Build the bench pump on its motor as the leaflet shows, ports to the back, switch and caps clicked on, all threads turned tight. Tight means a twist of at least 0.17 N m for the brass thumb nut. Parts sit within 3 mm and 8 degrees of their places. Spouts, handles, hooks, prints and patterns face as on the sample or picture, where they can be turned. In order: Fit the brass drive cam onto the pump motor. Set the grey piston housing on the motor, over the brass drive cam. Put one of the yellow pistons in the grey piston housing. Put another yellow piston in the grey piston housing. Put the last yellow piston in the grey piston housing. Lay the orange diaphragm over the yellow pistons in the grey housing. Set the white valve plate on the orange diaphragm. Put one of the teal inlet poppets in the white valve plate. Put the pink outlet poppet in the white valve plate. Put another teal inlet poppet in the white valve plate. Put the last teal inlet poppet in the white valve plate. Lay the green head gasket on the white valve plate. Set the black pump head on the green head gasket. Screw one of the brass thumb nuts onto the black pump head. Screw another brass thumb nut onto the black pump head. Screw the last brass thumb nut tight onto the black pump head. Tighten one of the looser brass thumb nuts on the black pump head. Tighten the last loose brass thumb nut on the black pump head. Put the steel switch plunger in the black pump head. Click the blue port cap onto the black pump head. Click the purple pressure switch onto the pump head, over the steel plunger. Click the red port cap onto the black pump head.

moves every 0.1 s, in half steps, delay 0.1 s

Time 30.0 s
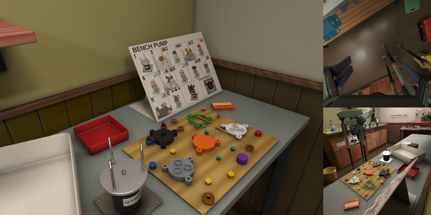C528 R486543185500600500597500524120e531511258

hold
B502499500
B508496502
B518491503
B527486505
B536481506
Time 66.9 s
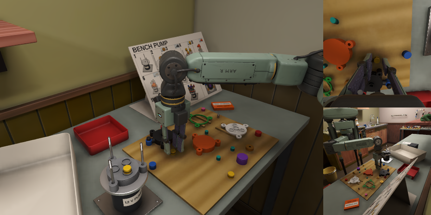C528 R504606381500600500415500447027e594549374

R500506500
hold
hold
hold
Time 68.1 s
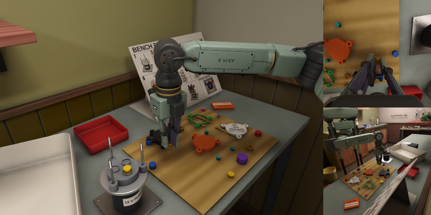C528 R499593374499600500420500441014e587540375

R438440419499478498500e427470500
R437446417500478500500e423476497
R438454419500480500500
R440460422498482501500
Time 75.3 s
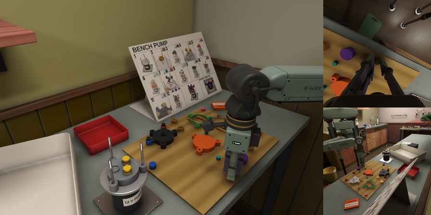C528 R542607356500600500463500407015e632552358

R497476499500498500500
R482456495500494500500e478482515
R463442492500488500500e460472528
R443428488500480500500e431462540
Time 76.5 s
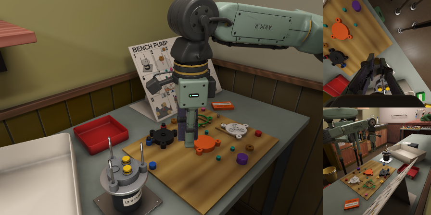C528 R507570348501600500512500401015e589526371

R399448476501458502500
R397462477500462500500
R395478476500464500500
R404508476501468502500
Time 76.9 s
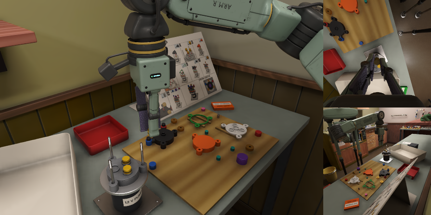C528 R486560343501600500539499408015e566522370

R421540480501472502500
R447564488499478503500
R470574493499482503500
R488562497501488502500
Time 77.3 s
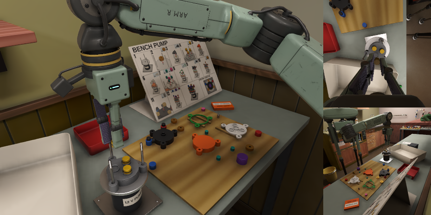C528 R472569339501600500556499417015e554528369

R496538500501494502500
R500518500
R501508502
hold
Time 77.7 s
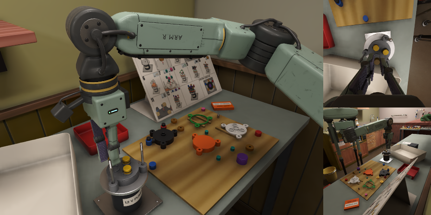C528 R471576339500600500559500419015e554530370

hold
hold
R500506500
R500514500
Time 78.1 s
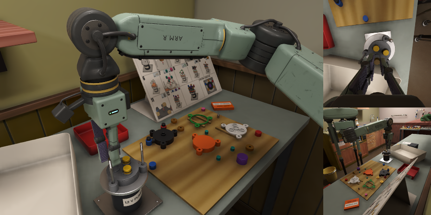C528 R471576339500600500559500419015e554530370

R500518500
R500518500
R500516500
R500514500
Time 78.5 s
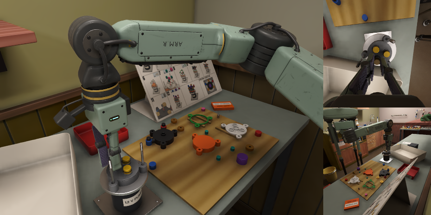C528 R471580339500600500559500419015e554532371

hold
hold
R500502500500500500510
R500502500500500500506
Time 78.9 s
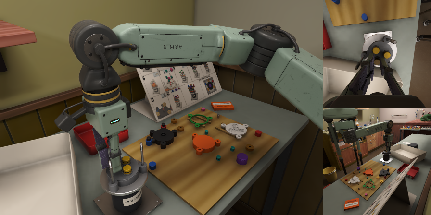C528 R471581339500600500559500419015e554532371

hold
hold
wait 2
R500488500
R502474499500498500500
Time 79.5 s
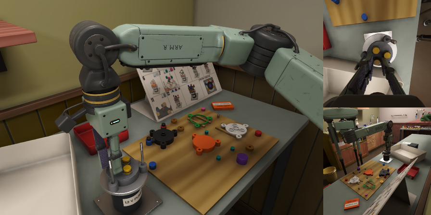C528 R471581339500600500559500419021e554532371

R504448503500494500500
R511430508500492500540
R527424524500488500540
R546438540500482500540
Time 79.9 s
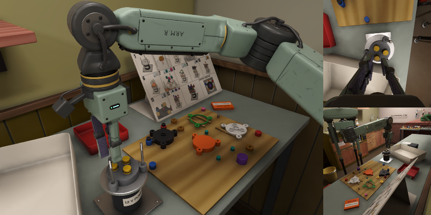C528 R472570340500600500562500422022e557527370

R566466557499478498540e575480508
R580494568499474498540e594492510
R586520572499472498540e601510511
R582536569500470500540e597508504
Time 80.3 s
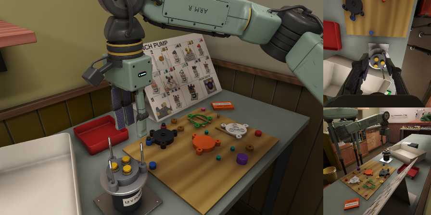C528 R486564352500600500574500433053e574526372

R581546570502468499540e597518502
R578550569502468499500e589532501
R576556565499468498500e584528495
R575560563499468498500e585516487
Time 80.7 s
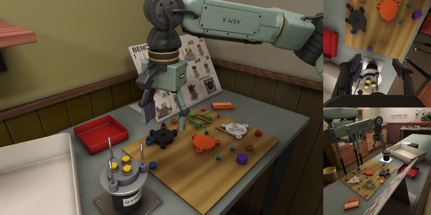C528 R502574366500600500587500451089e593531372

R574560562500468500500e578524487
R573564562500470500500
R573568562500472500500
R569568560502474499500
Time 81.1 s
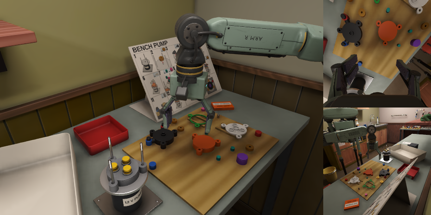C528 R518587379500600499596500472098e609538369

R560562551502480499500
R552554543502486499500
R537538531500490500500
R522526518
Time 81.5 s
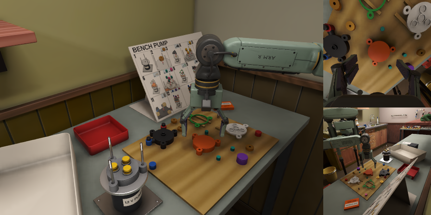C528 R530599389500600500599500485098e618545366

R509512509
R504506503502500499500
hold
hold
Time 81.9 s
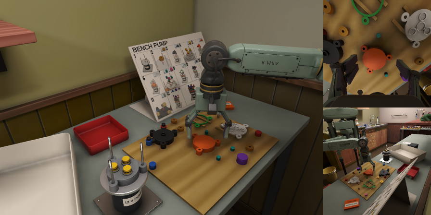C528 R532601391500600500599500487098e618546366

R500500500
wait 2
R500506500
R500514500
R500526500
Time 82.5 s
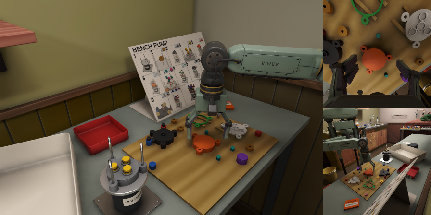C528 R532603391500600500599500486098e618546366

R500534500
R500528500
R500518500500500500489
R500510500
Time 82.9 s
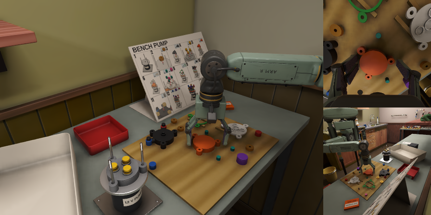C528 R532608391500600500599500486097e619549366

hold
hold
hold
R500488500
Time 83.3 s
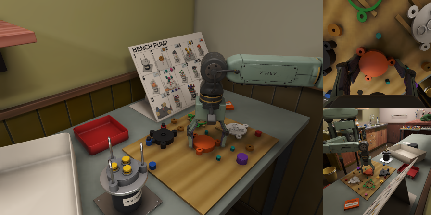C528 R532609391500600500599500486087e619549366

R497472499
R493446495
R484424486500498500500
R468410471500496500500
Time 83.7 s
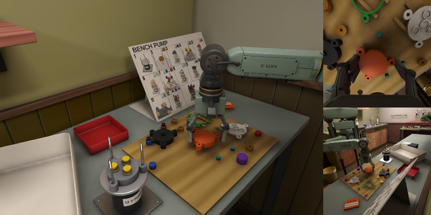C528 R530599390500600500599500487087e617544366

R455408457500494500500
R442414448500492500500
R436424442499492498500
R432432438499492498500
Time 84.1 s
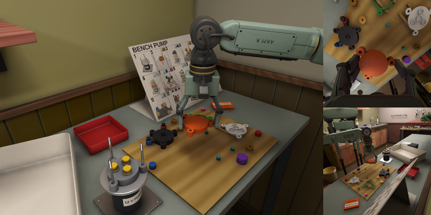C528 R519582380500600500600500492087e608534369

R427436433498492501500
R425444432498492501500
R423450429500492500500
R420456428500494500500
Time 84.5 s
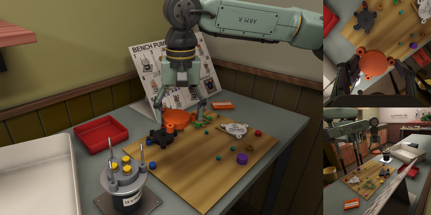C528 R504569366501600500600499497087e592526371

R417458425498494501500
R417466425498494501500
R417476425501492502500
R423490429501494502500
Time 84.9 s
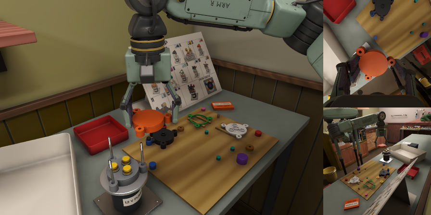C528 R487562350500600500600500502087e573519370

R434504438
R456516459498498501500
R481520483
R494514496
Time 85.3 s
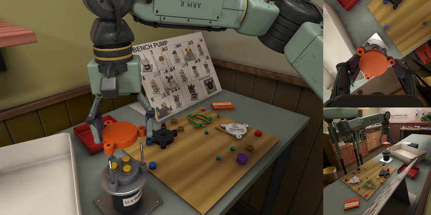C528 R477564341501600500600499504087e562519368

R497508499
hold
hold
hold
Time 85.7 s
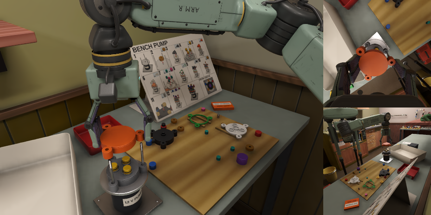C528 R477565341500600500600500504087e562519368

hold
hold
R502506499
R501512497
R501516497
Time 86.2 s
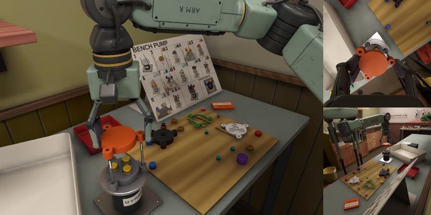C528 R477567340500600500600500504087e562520369

R502518499
R501524502
R500534500
R500544500
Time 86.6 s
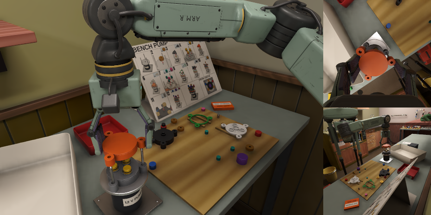C528 R477572340500600500600500504087e562522370

R500550500
R500546500
R500538500
R500526500
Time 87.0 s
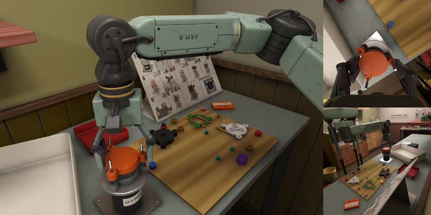C528 R477581340500600500600500504087e562526371

R500518500
hold
hold
hold
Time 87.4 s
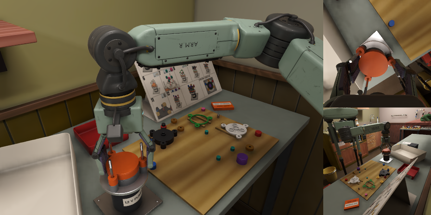C528 R477583340500600500600500504087e562527371

R500500500500500500506
hold
hold
hold
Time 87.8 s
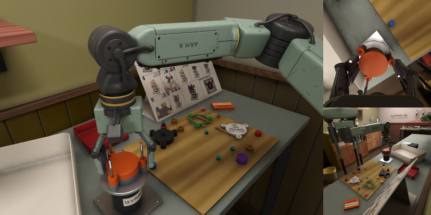C528 R477583340500600500600500504093e562527371

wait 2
R500488500
R500472500
R500448500
R503428501500500500506
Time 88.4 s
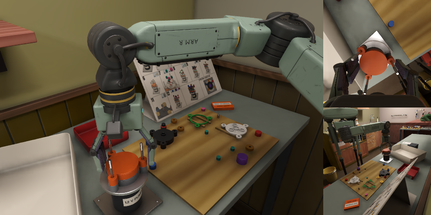C528 R477579340500600500600500504093e562525371

R512412510500498500500
R526410521500494500500
R549428541500494500500
R567458556500492500500
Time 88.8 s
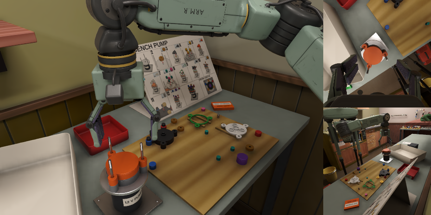C528 R481562343500600500600501507099e568519369

R582486567502492499500
R588506571501490497500
R588522571499490498500
R585528570499488498500e596522496
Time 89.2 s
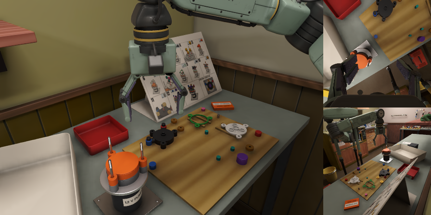C528 R498560357500600500599500513099e586523371

R584536568500488500500e595508485
R584538568502488499500e590516483
R581542565502488499500e580530486
R581548565499488498500e577512476
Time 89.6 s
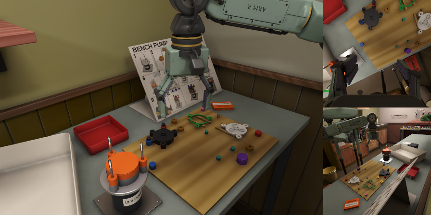C528 R515567371499600500598501521099e605527368

R581550565499488498500e575510472
R581548565502488499500e568524476
R578550564502488499500e562542481
R578554564500488500500e557540479
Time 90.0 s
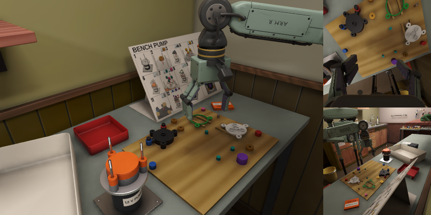C528 R531577384500600500595500530099e619532363

R577556563500490500500e549538478
R576556561502490499500e547536477
R576556561502490499500e540540481
R574556560502490499500e535536481
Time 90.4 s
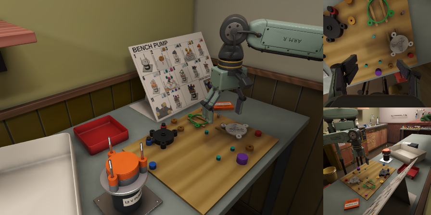C528 R547589397500600500593500537099e629541359

R567554556
R558548545502496499500
R540534532500496500500
R525522519
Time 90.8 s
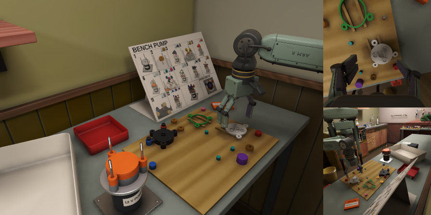C528 R560599408500600500591500541099e634546356

R509512509
hold
hold
R500500500
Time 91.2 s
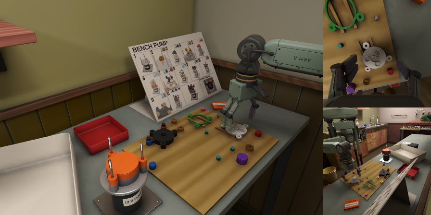C528 R562602409500600500591501542099e634547355

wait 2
R500510500
R500522500
R501528502
R501524502500500500480
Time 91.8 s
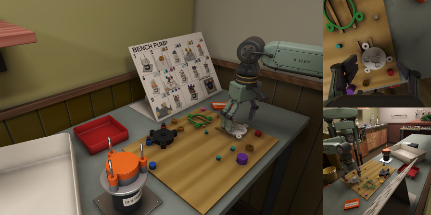C528 R562604410500600500591500542099e635549355

R500516500
hold
R500502500
hold
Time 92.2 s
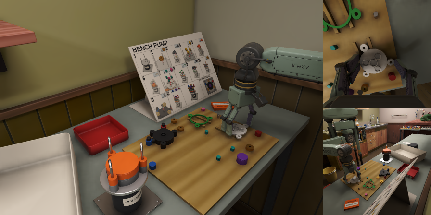C528 R562607410500600500591500542088e635550355

hold
hold
hold
R500490500
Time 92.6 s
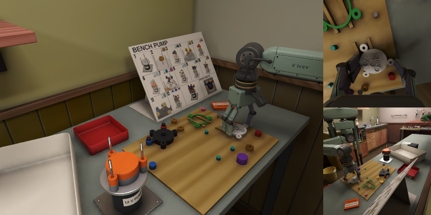C528 R562607410500600500591500542087e635550355

R499476498
R488456490
R474442479
R453432463499502498500
